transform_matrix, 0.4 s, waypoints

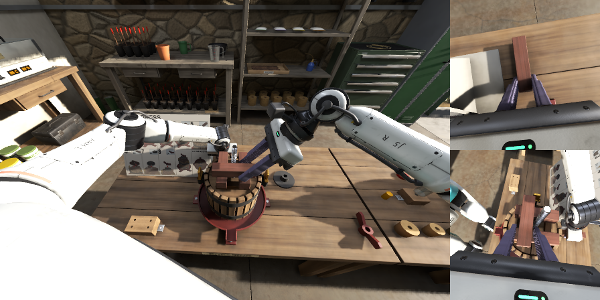R 422 99 263, -21 53 -82, 93 38 0, 43. L 623 265 20, 33 13 -93, 37 -93 0, 31. Base. Camera 144 34 618, 65 30 -70, 42 -91 0
right matrix: -0.309 0.927 -0.213 0.422 0.760 0.376 0.531 0.099 0.572 0.002 -0.820 0.263; gripper: 0.043
left matrix: 0.867 0.372 0.331 0.623 0.349 -0.928 0.130 0.265 0.356 0.003 -0.935 0.020; gripper: 0.031
base: 0.000 0.000 0.000

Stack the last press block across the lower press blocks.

right matrix: -0.309 0.927 -0.214 0.424 0.760 0.376 0.531 0.096 0.572 0.001 -0.820 0.281
left matrix: 0.871 0.368 0.326 0.623 0.346 -0.930 0.126 0.265 0.349 0.003 -0.937 0.038; gripper: 0.021
